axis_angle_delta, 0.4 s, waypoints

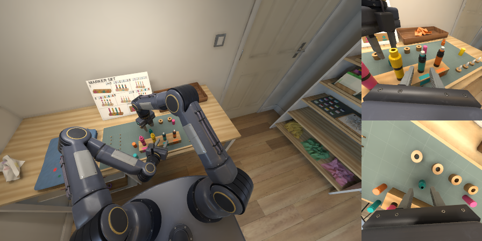R 545 57 88, 0 0 -100, 57 -82 0, 44. L 412 -11 95, 81 -44 -39, -47 -88 0, 40. Base. Camera 46 -20 757, 59 -17 -79, -28 -96 0

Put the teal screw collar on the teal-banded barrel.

right position: 0.1 -0.1 -4.6; rotation: -0.59 -0.18 -0.79 0.3
left position: 2.8 -1.5 -1.4; gripper: 4.1
base: 0.0 0.0 0.0
